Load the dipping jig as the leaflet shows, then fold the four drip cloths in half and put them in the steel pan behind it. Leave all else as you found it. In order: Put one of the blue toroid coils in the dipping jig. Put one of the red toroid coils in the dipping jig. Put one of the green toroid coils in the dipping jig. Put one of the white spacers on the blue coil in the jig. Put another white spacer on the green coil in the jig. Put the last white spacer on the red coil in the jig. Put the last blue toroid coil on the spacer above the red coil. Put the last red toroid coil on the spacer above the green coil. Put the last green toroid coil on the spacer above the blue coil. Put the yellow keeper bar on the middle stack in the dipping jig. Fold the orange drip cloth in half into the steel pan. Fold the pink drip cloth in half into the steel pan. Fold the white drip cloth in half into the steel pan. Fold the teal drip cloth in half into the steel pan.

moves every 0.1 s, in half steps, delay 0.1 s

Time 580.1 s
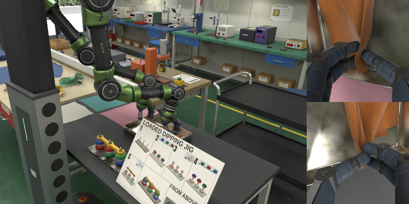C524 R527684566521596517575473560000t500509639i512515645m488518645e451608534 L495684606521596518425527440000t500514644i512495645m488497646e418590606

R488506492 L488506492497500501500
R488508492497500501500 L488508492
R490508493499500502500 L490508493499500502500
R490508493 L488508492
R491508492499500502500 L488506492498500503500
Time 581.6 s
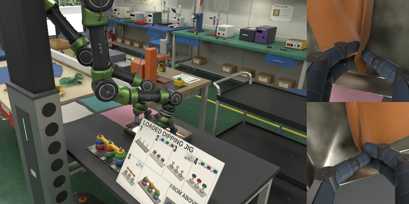C524 R522690561518597514576477561000t500509639i512515645m488518645e448608533 L490690601517597515424523439000t500514644i512495645m488497646e417590604

R488508492 L488508492
R490510493499500502500 L490508493497500501500
R490510493 L490510493
R492510494499500502500 L492510494
R493508495 L492510494499500502500
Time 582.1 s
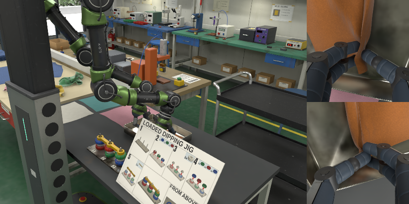C524 R520692560517598513576479561000t500509639i512515645m488518645e447608533 L488692599516598513424521439000t500514644i512495645m488497646e417590604

R493508495 L493508495
hold
hold
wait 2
Rt500506496i500488495m500491497 Lt500498500i500499500m500501499
Rt500490502i500496498m500496499 Lt500503501i500492501m500492501
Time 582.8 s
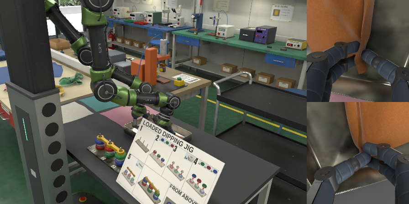C524 R519693559517598513576479561000t500509639i512515645m488518645e447608533 L487693598516598513424521439000t500514644i512495645m488497646e418589604

Rt500474505i500504500m500502501 Lt500508501i500485501m500484501
Rt500470506i500507502m500504502 Lt500509501i500485501m500482501
Rt500476504i500508502
hold
Rt500496500
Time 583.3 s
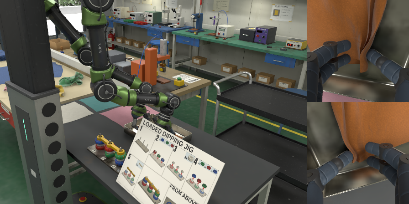C524 R519693559517598513576479561022t500481645i512520646m488521646e447608533 L487693599516598513424520439024t500522645i512481646m488481647e418589604

Rt500499500 Li500499500
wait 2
R497492501 L497494501501500498500
R497486501 L497488501
R497476501501500498500 L497478501502500497500
R498470499504500498500 L498468499502500497500
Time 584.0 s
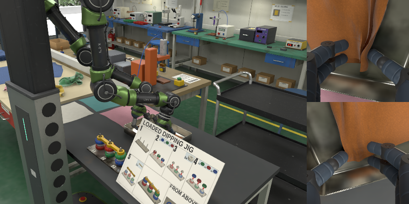C524 R519692559517598513576479561027t500477645i512522647m488521647e447608533 L487692599516598514424521439028t500523645i512478647m488478647e417590604

R497462498505500496500 L496460499505500493500
R497454501506500495500 L497454501506500492500
R497450505506500492500 L497450505507500490500
R499450509507500490500 L499450509507500490500
R501456513508500488500 L498456513507500490500
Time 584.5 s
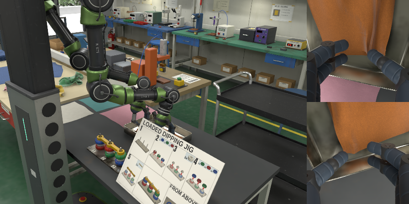C524 R519684559520597517575474561027t500477645i512522647m488521647e443608531 L488684599521596517425527440028t500523645i512478647m488478647e408596603

R500462514507500490500 L500462514508500491500
R500470514506500492500 L500470514507500493500
R499478512505500493500 L500476510506500495500
R500486507
hold
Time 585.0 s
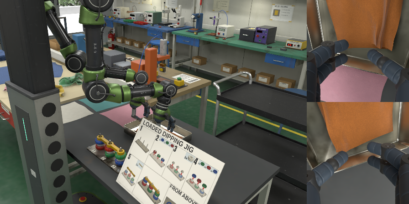C524 R520677562526594521573467559027t500477645i512522647m488521647e439608529 L488677602526594521427534441028t500523645i512478647m488478647e402599604

L499498502
hold
R498498499
hold
R495498504t500492500i500509500m500509500 L496498502498498499500t500509500i500491500m500492500
R493496514500498500500t500488500i500512500m500512500 L494496508t500512500i500488500m500488500
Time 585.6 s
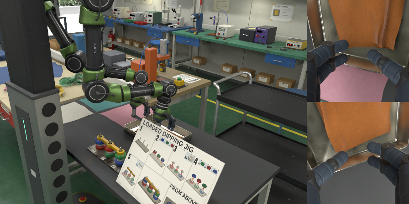C524 R520677562526594521573466559027t500477645i512522647m488521647e439608529 L488677602526594522427534441028t500523645i512478647m488478647e402599604

R488496528502496501500 L489496519498496499500
R485494543502494501500 L483494532498494499500
R481494555500492500500 L474494545500492500500
R478494567500492500500 L466494559500492500500
R474494577500492500500 L463494567500492500500
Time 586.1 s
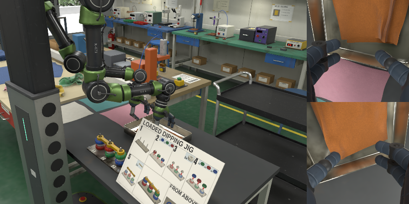C524 R518676568525594522572466561051t500465645i512533647m488533647e440608529 L486676606526594521429534438051t500534645i512467647m488466647e399600605

R472494580500492500500 L460496572500492500500
R469496580499494502500 L462496573499494502500
R467496579 L462498573
R464498577499498502500 L463498574499498502500
R462498576499498502500 L462500573499498502500
